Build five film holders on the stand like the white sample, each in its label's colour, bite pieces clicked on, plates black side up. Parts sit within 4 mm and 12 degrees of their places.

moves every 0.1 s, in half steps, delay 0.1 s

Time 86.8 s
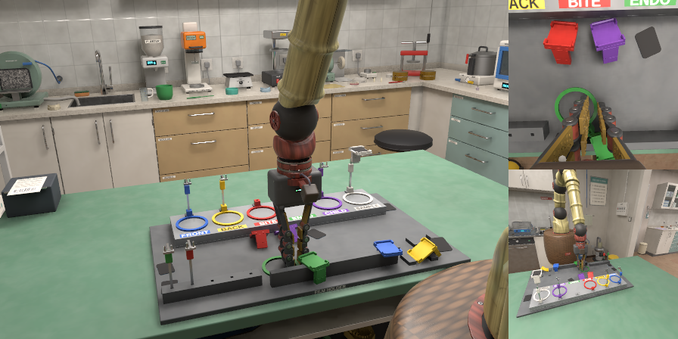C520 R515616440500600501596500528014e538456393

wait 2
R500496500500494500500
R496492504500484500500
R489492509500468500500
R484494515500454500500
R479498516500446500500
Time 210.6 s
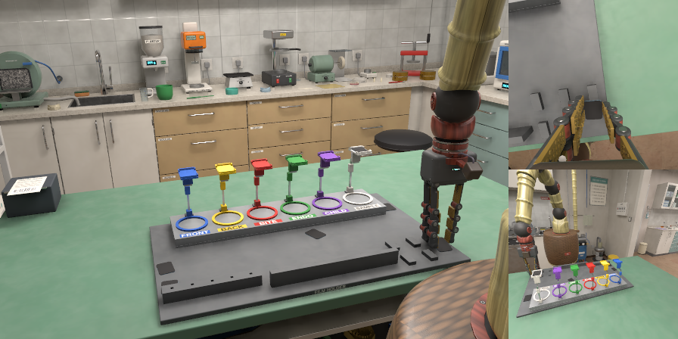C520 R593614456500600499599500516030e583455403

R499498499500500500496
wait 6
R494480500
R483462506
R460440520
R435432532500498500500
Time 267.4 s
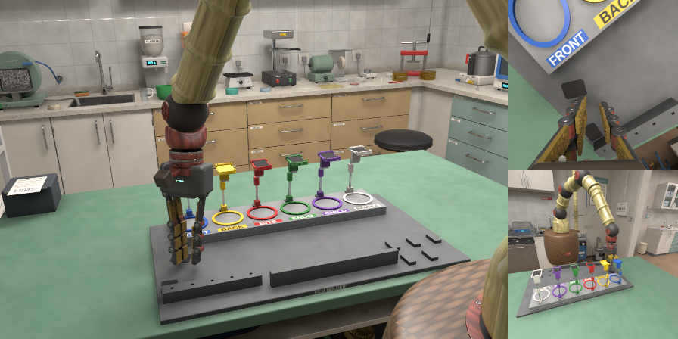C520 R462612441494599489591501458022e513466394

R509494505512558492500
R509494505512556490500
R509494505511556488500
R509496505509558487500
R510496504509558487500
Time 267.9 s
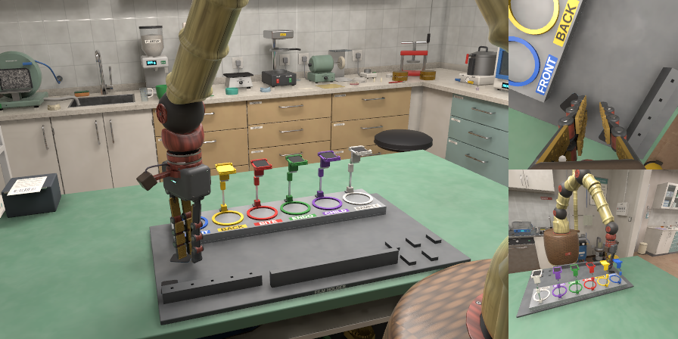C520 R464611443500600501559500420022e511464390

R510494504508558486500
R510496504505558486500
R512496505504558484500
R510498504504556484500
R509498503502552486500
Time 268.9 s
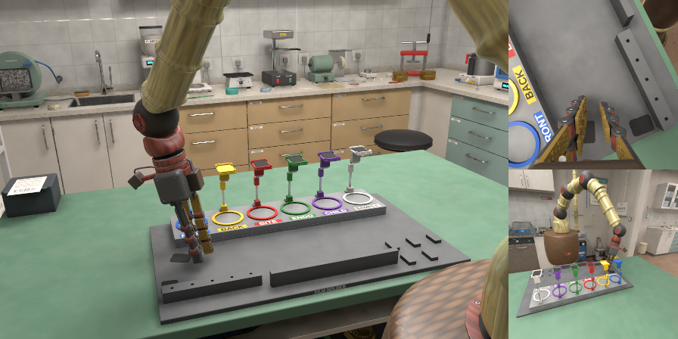C520 R467613444520598498486500401022e506471393

hold
hold
hold
R501498499
R500502500
R500504500
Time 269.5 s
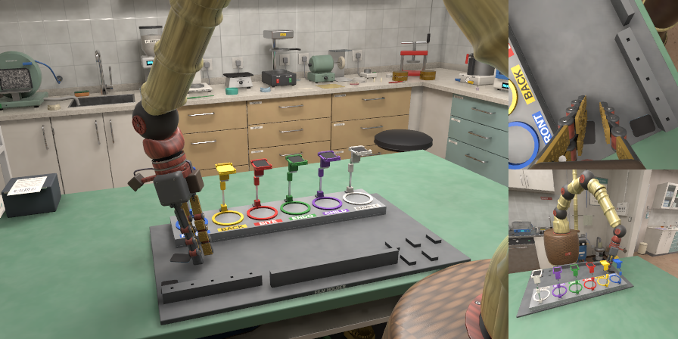C520 R466613444520598498486501401022e505471393

R500504500
R499500499
R494500500500496500500
R489500506500486500500
R483500509500476500500
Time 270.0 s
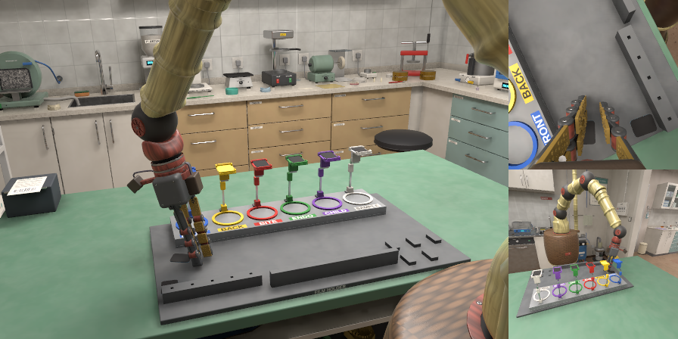C520 R466614445521598498488501401022e504473393

R483500509499470501500
R486500506499470501500
R490500505499476501500
R494500503500484500500
hold
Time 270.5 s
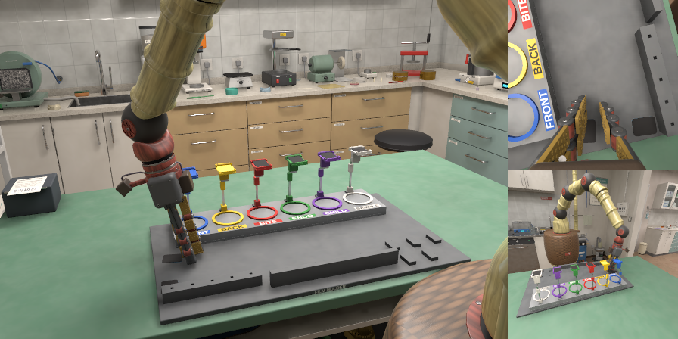C520 R461614447520598503510500401022e502474393

hold
hold
R501500493
R498500490500502500500
R491500489
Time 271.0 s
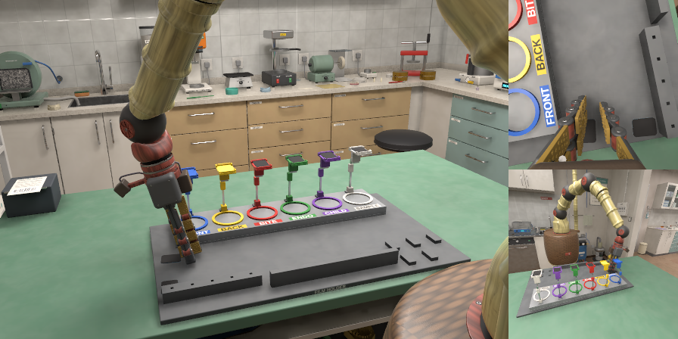C520 R461614447520598503512501401022e502473392

R483500492
R482500499499492501500
R483500506499484501500
R487500505499480501500
R487500499500482500500
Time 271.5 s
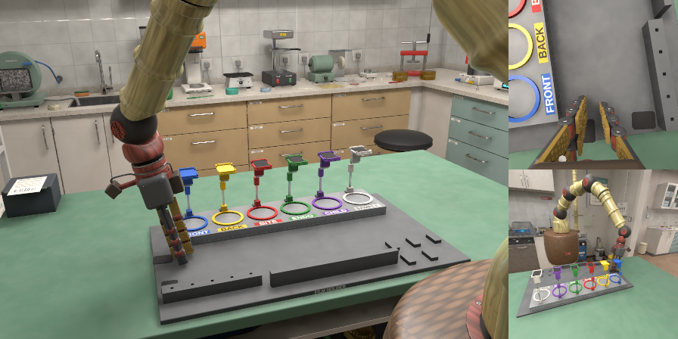C520 R456614447520598505519501402022e500475392

R488500495
R490500493
R494500495
R498500496
hold
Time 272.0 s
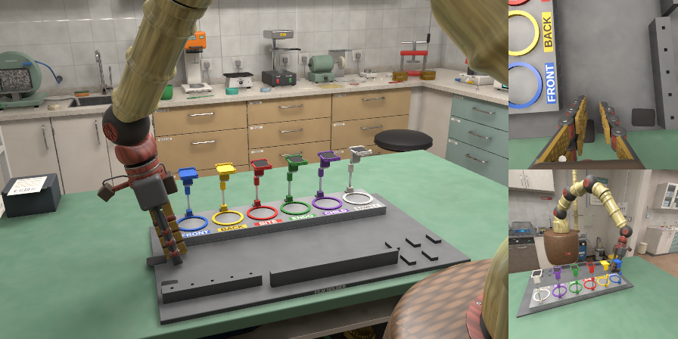C520 R454614446520598506524501403022e498475391

hold
R503498497
R504496498499500501521
R501486499
R494476500499500499500
R466470501501500496500
R438474502503500491500
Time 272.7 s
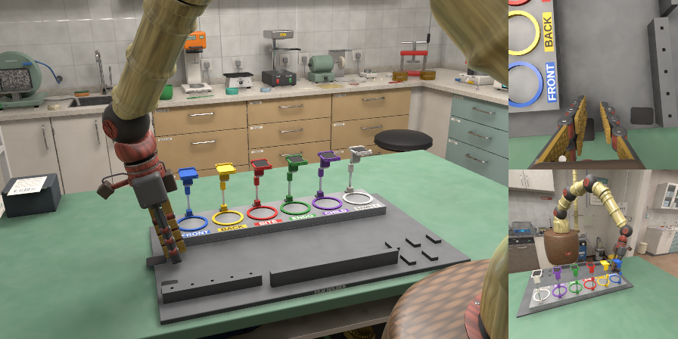C520 R453613446520598505524501403026e499474390

R432486502503500491500
R443498502503500491500
R473508502
R496510502
hold
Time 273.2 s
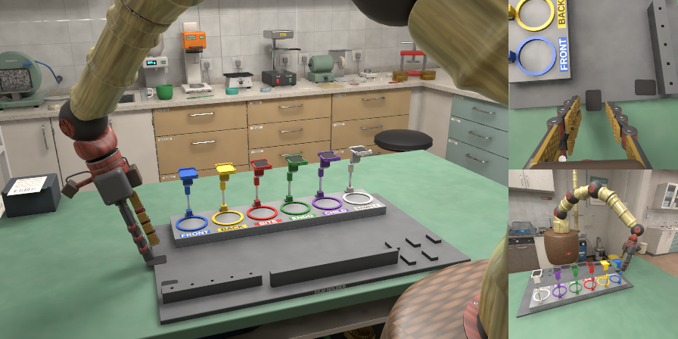C520 R439611447527596507524500403043e490484389

R507498498
hold
hold
hold
hold
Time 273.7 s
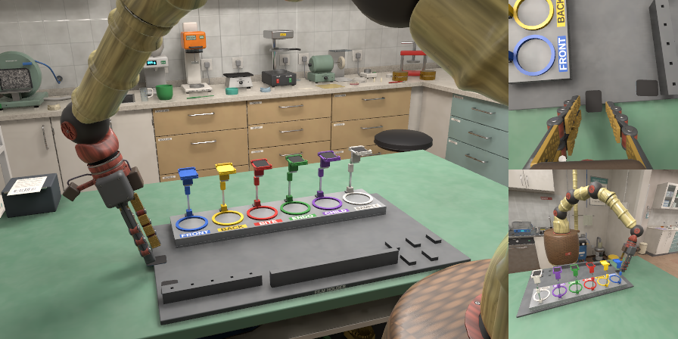C520 R440612447526596507524501403043e490484389

hold
hold
hold
R506504500
R507512498
R510514498
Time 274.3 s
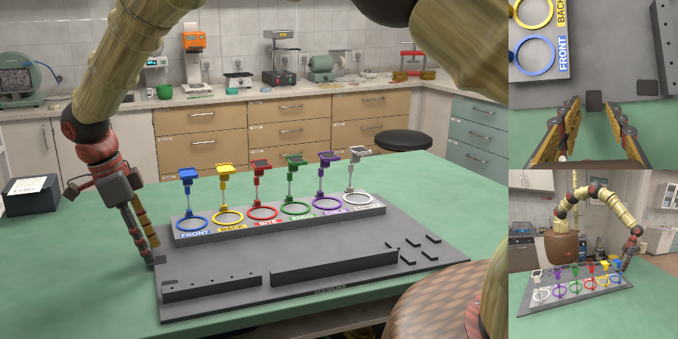C520 R440613447526596507524501403043e490485390

R507510498500500500484
R506506500
hold
hold
R504498498
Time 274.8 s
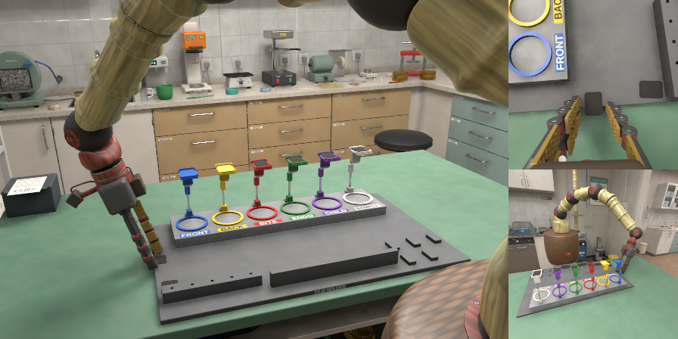C520 R441615447527596507523501403038e490486390

hold
hold
hold
R504498498500500500496
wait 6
R504480498
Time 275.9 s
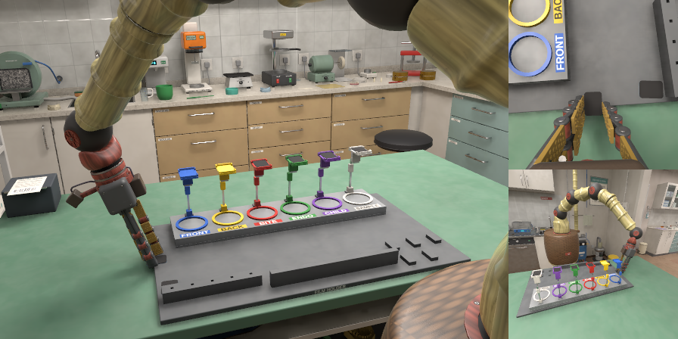C520 R441615447526596507523501403030e490486390

R506456500500498500500
R506418505500490503500
R510392512500478503500
R516382521497462503500
R524388527497450503500
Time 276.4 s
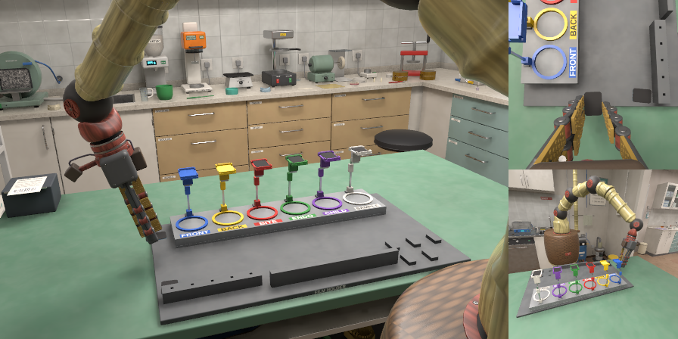C520 R443596449523597511538501407030e496471387

R528404532497442503500
R528418534496438504500
R529434533494436503500
R529444533494436503500
R529454533494436503500
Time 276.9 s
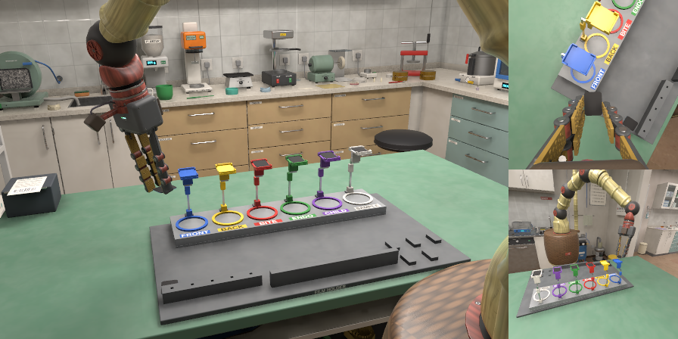C520 R449577458512598517580500440030e508456384

R531458534494434503500
R529464533494434503500
R529472533496436502500
R531480531494436500500
R531488531494436500500
